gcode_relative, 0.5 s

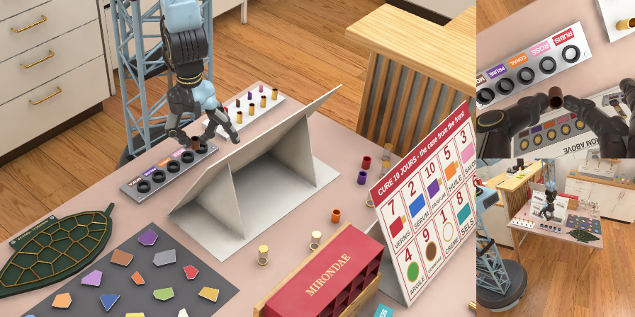R 507 -389 959, 2 4 -100, 43 90 5, 16, tips 0 -21 175, 30 95 176, 0 19 178, -30 95 176. Base. Camera 1418 -1150 1982, -52 52 -68, 69 72 2

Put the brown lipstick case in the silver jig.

G91 G1 X-21.4 Y-118.8 Z-27.8 A-0.1 B0.1 C-7.6 S1.4
